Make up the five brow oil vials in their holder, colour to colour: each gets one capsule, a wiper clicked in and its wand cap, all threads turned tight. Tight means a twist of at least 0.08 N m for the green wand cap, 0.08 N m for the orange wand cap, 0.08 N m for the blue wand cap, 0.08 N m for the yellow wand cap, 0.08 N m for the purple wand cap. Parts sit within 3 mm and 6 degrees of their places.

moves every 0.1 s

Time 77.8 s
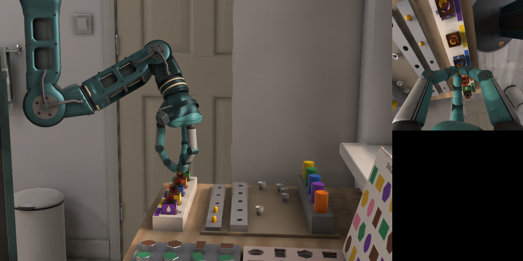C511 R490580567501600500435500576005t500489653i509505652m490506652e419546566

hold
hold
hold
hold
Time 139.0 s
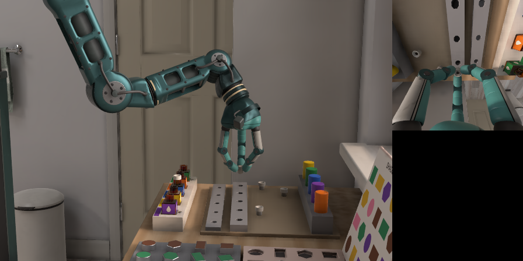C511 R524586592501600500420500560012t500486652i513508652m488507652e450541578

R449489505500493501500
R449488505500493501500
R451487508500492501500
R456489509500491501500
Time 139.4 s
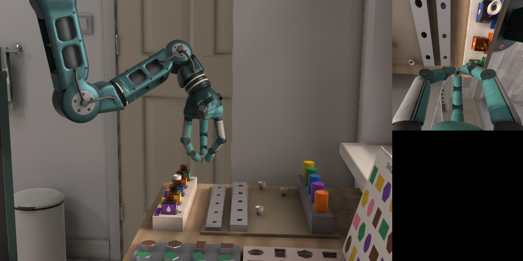C511 R502580595501600500414500551012t500486652i513508652m488507652e433545572

R469499508500492501500
R482508506500495501500
R493508503
R498503501
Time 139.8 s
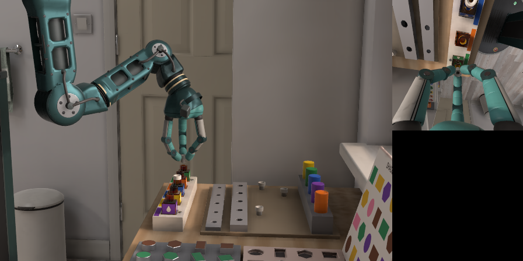C511 R493581598500600500410500544011t500486652i513508652m488507652e427546569

hold
hold
hold
R501502499
R502504499
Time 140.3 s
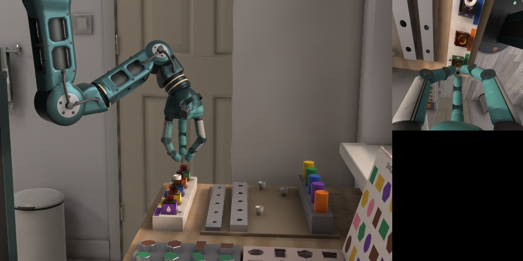C511 R493582598500600500410500544011t500486652i513508652m488507652e426546569

R501505499
R500506500
R500506500
R500506500
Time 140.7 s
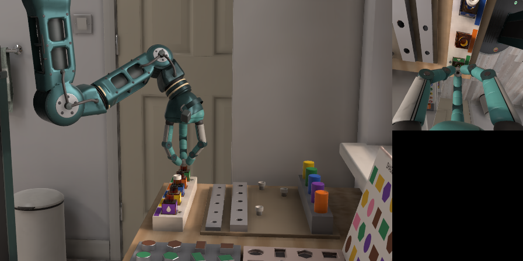C511 R493584597500600500410500544011t500486652i513508652m488507652e426546568

hold
R500501500
hold
hold
Rt500505498i493496497m507497497
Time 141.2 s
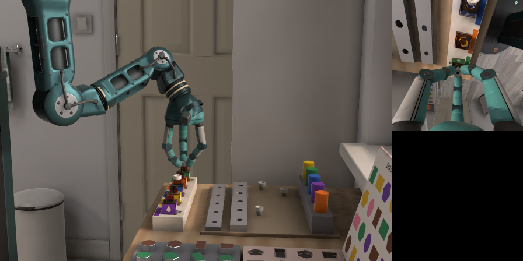C511 R493585597500600500410500544012t500486652i513508652m488507652e426546568

Rt500499500i499500500m501500500
Ri501500500m499500500
Rt500499500i501501500m499501500
Rt500498499i502501499m498501499
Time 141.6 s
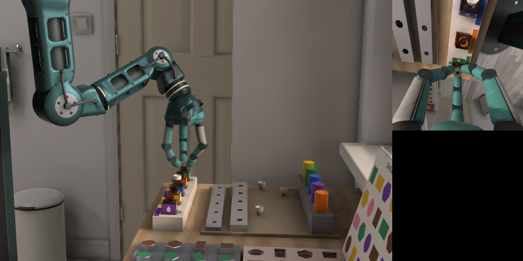C511 R493585597500600500410500544016t500484652i515509652m487508653e426546568

Rt500497499i502501499m498501499
Rt500498500i502501500
Rm497502500
Rt500499501
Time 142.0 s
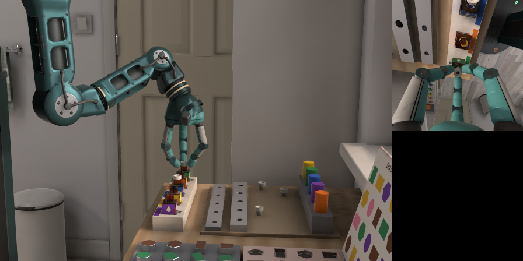C511 R493585597500600500410500544020t500482652i516510652m484509652e426546568

hold
R500497500t500499500
R500493500t500499500
R500491500
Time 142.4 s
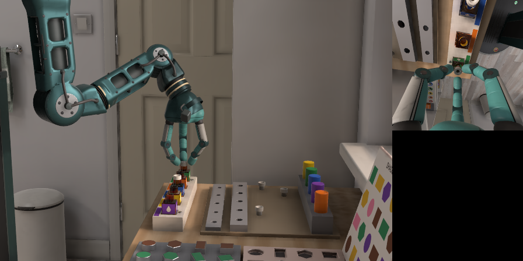C511 R493583597500600500410500544022t500481652i517510652m483510652e426546568

R499491500
R499493500
hold
R500499499
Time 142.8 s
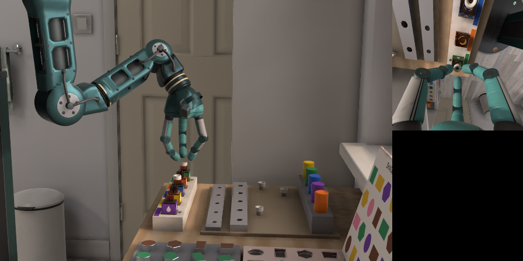C511 R493581597500600500410500544022t500480652i517510652m483510652e427546569

hold
R500500500
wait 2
Rt500504500i496498500m504498500
R500500500499499499500
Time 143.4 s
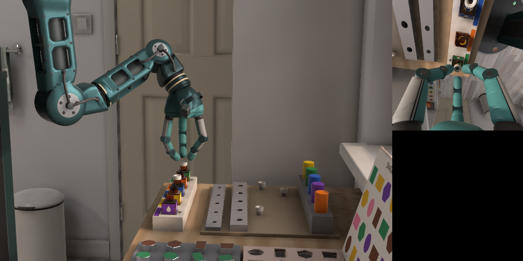C511 R493581597500600500410500544019t500482652i515509652m484509652e427546569

Rt500504500i496498500
R500500500500500500500t500504500i496498500m504498500
Rt500504500i496498500m504498500
Rt500504500i496498500m504498500
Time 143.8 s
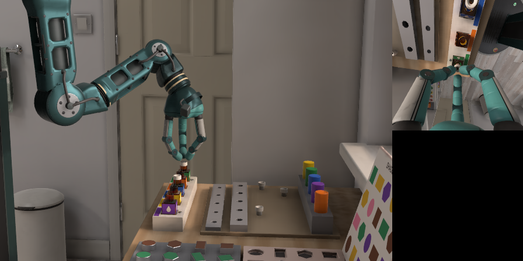C511 R493581597500600500410500544009t500487652i511506652m489507652e427546569

R500503500t500504500i496498500m504498500
R500506500t500504500i496498500m504498500
Rt500504500i496498500m504498500
Rt500504500i496498500m504498500
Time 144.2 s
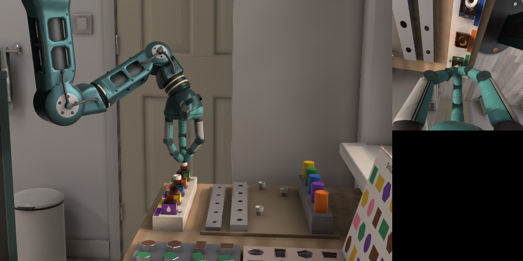C511 R493582597500600500410500544001t500491653i507504653m492505653e426546569

R500502500t500501499i499499499m502499498
Rt500503498i496498497m505497497
hold
hold
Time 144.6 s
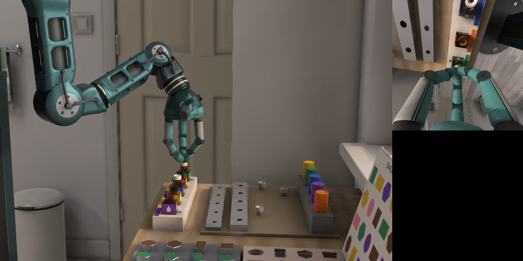C511 R493582597500600500410500544000t500492652i507504652m492505653e426546569

R500505500t500507496i490494494m511494493
R500508499t500512493i485491490m516491489
R499511499m517490489
R499514499
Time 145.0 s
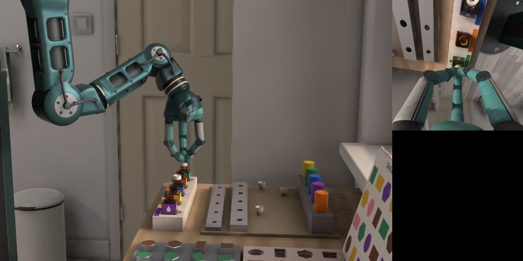C511 R493583598502600500410501544000t500492652i505503650m492504652e426546568

hold
R499512498m516491490
R499506499
R500500499
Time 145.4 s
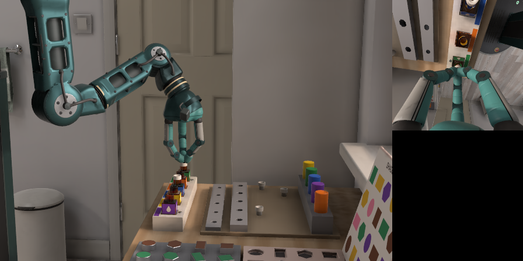C511 R493583598501600500410501544000t500492652i505503650m493504652e426546568

R500498499
hold
R499499499t500508496i491495495m511494493
Rt500498501i499499502m499501501
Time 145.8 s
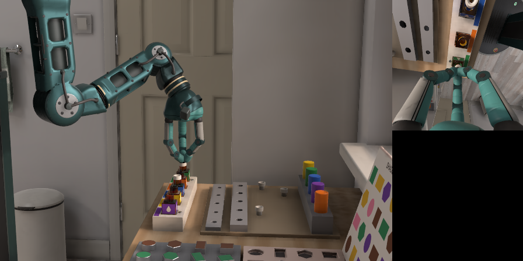C511 R493582597500600500410500544000t500492652i505503651m493504652e426546568

Rt500502499i497498499m504497498
Rt500504498i496497497m506497497
Rt500499499i501501498m501499498
R500500500t500491500i509505500m493504500
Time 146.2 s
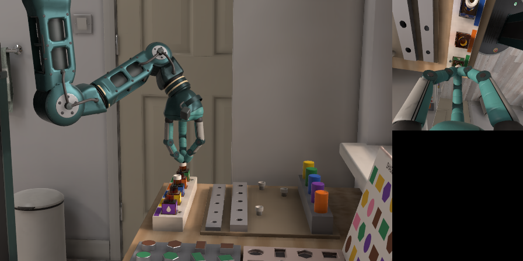C511 R493582597500600500410500544001t500490652i507504651m492504652e426546568

Rt500487500i513507501m488507500
Rt500489501
hold
hold
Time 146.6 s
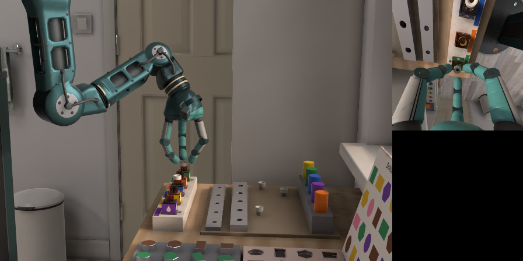C511 R493582597500600500410500544027t500478653i519511652m481511652e426546569

hold
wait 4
R501497500
R503487500
R511481500500501500500
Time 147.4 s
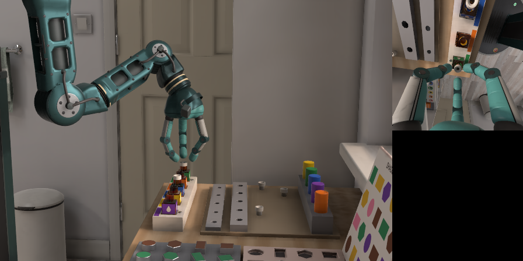C511 R493580597500600500410501544028t500478653i519511653m481511652e427546569

R528489499500503500500
R544499499500505500500
R552505498500505500500
R553508498500504500500
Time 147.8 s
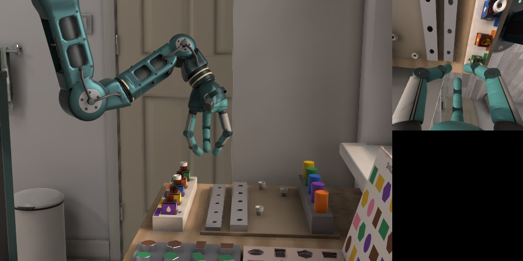C511 R510578597500600500413500549028t500478653i519511653m481511652e440544576

R552511498500503500500
R550512498500503499500
R548514498
R542516499500501499500
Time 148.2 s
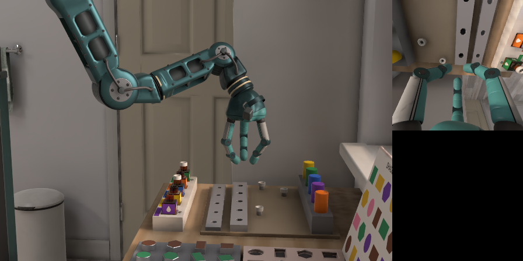C511 R532583596499600500415500552028t500478653i519511653m481511652e457538581

R528518500500501499500
R514517500
R504510500
hold
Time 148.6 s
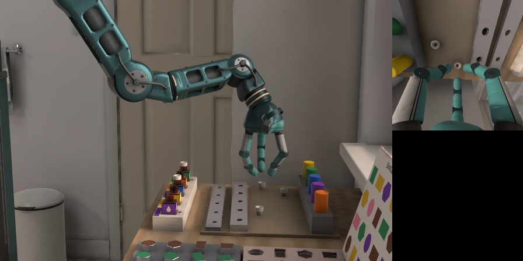C511 R540590595500600500415500553028t500478653i519511653m481511652e463535582

hold
R500500500
hold
hold
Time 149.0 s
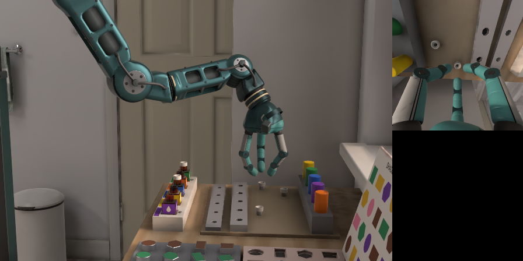C511 R540590595500600500415500553028t500478653i519511653m481511652e463535582

hold
R500508500
R500516500
R500518500
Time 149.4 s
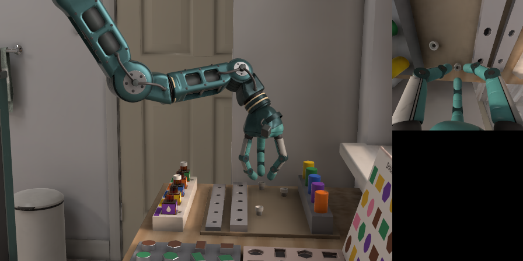C511 R540593595500600500415500553028t500478653i519511653m481511652e463535582

R500515500
R500509500
hold
hold
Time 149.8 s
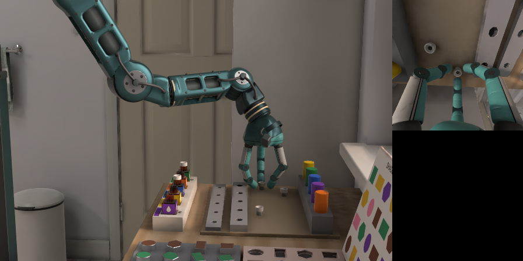C511 R540597595500600500415500553028t500478653i519511653m481511652e463535582

hold
Rt500506500i496497500m504498500
hold
Rt500506500i496497500
Rt500506500i495497500m504498500
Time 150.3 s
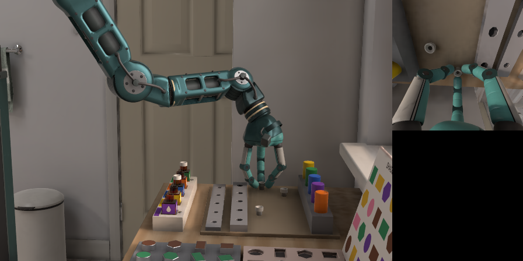C511 R540597595500600500415500553019t500484653i515509653m484509652e463535582

Rt500506500i495497500m504498500
Rt500506500i495497500
Rt500503498i496498498m503498498
Rt500507495i491495494m508495495
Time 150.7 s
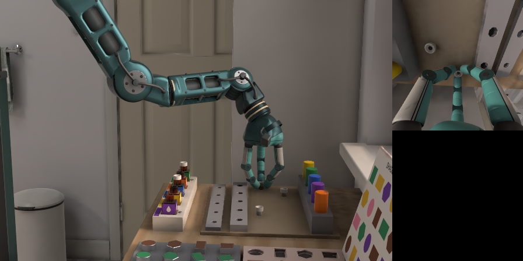C511 R540597595500600500415500553013t500487654i513508654m485508653e463535582

Rt500510493i486492491m513492492
Rt500511494m514492492
hold
Rt500509496i486492492
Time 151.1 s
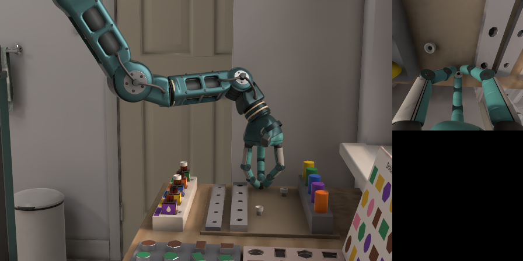C511 R540597595500600500415500553011t500489651i512507652m486508652e463535582

hold
hold
R497490499
R491480497500501500500
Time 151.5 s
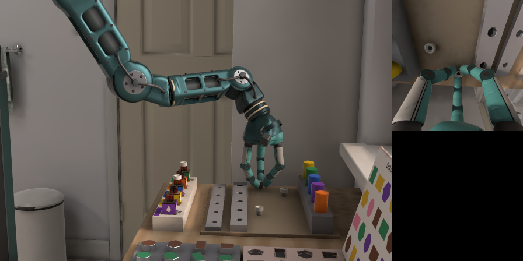C511 R540596595500600500415500553011t500488652i512507652m486508652e463535582

R475479493
R460481489500502500500
R451483486500502501500
R448483486500502501500
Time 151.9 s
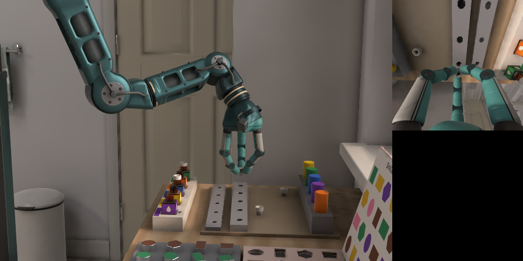C511 R525587591501600500417501555011t500488652i512507652m486508652e449542577

R448484486500503501500
R448485485500503501500
R449487486500503501500
R453489487
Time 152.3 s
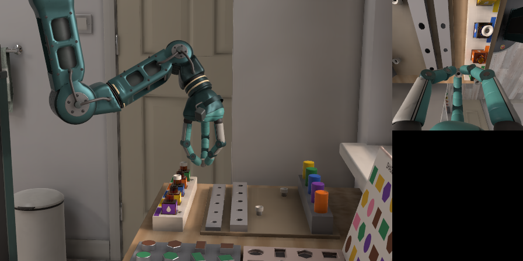C511 R502580585501600500419501559011t500488652i512507652m486508652e431546570

R465498490500502501500
R479508494
R491508497
hold
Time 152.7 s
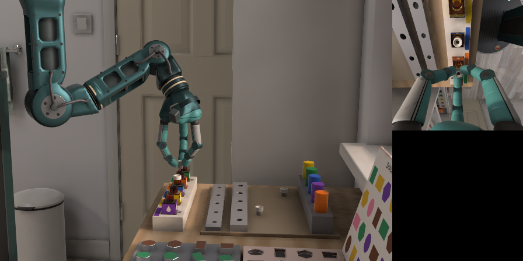C511 R492581582500600500420500560011t500488652i512507652m486508652e421546566

R500501500i485493492m513493493
Ri485493492m513493493
Ri485493492m514493493
Ri485493492m514493493
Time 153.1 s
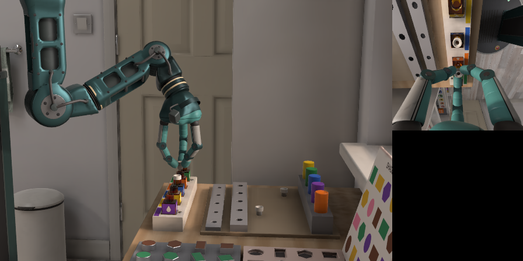C511 R491581582500600500420500560011t500488652i512507652m486508652e421546566

Ri485493492m514493493
Ri485493492m514493493
Ri485493492m514494493
R500501500i485493492m514494493
R500503500i485493492m514494493
R500505500i485493492m514494493
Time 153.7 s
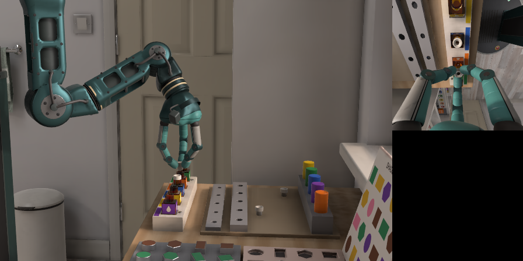C511 R492582582500600500420500560011t500488652i512507652m486508652e421546566

R500506500i485493492m514494493
R500507500i485493492m514494493
R500507500i485493492m514494493
Ri485493492m514494493
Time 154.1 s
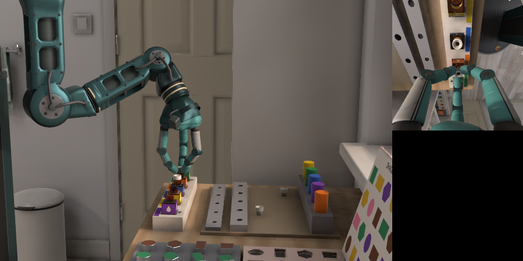C511 R492585582500600500420500560011t500488652i512507652m486508652e420546565

Ri485493492m514494493
Ri485494491m514494492
Ri485494491m514494492
Rt500506497i488495494m511495495
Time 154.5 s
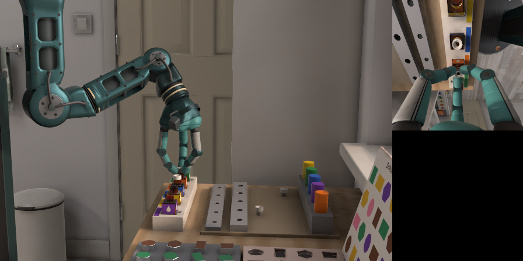C511 R492585582500600500420500560011t500488652i512507652m487508652e420546565

Rt500502499i496498499m504498499
Rt500499500i500500501m499500500
Rt500499500i501501500m499501500
Rt500498500m498501500
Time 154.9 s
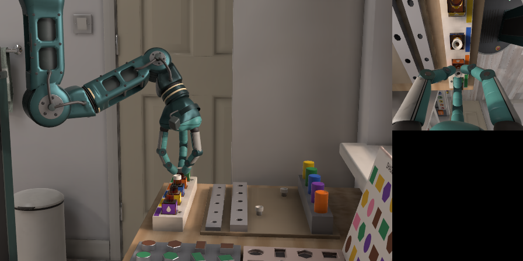C511 R491585582500600500420500560015t500487652i514508653m485509652e420546565

Rt500498499i502501499
Rt500497500i503502500m497502500
Ri503502500
Rt500496500i502501500m499501500
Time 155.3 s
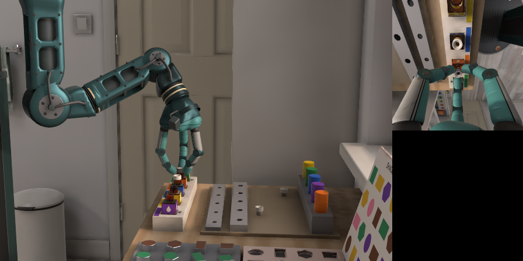C511 R492585582500600500420500560020t500484652i516509653m482510652e420546565

Rt500497500m501500500
hold
hold
R500499500
R500496500
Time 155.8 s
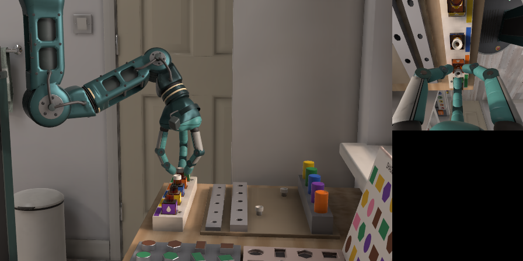C511 R491585582500600500420500560022t500481652i517510652m483510652e420546565

R499492501
R499490501
R499491501
R500494501
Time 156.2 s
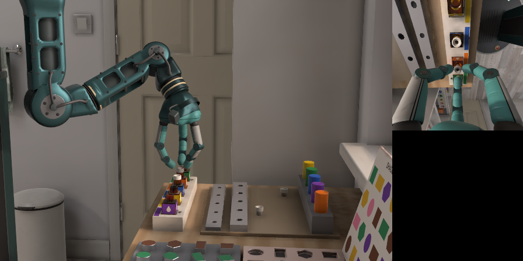C511 R491581582500600500420500560022t500481652i517510652m483510652e421546566

hold
hold
hold
Rt500504500i496498500m504498500
R500500500499500500500
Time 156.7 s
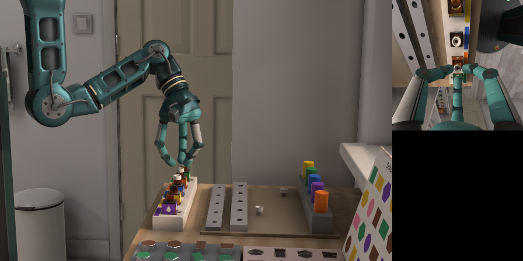C511 R491581583500600500420500560019t500483652i516509653m485509652e421546566

Rt500504500i496497500m504498500
R499500501t500504500i495497500m504498500
Rt500504500m504498500
R500501500t500504500i495497500m504498500
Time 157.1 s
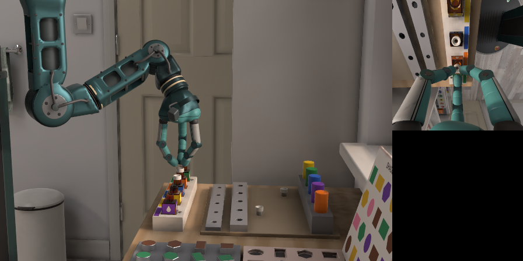C511 R491581583500600499420500560008t500488652i511506653m489506653e422546566

R500504500t500504500i495497500m504497500
R500506500t500504501i495497500m504497500
R500504500t500504501i495497500m505497500
R500502500t500505500i499500500m501500500
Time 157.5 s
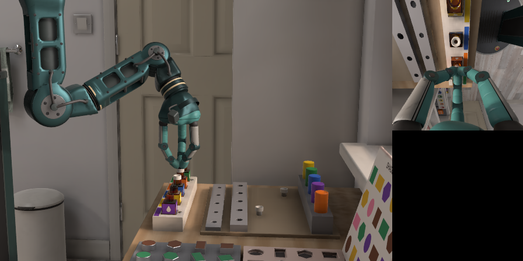C511 R491582583500600499420500560001t500491654i506504653m492505654e421546566

Rt500503498i496498497m505497497
Rt500507495i490494493m511494493
R500503500t500512492i484491489m517490489
R500505500t500513492i484491489m517490488
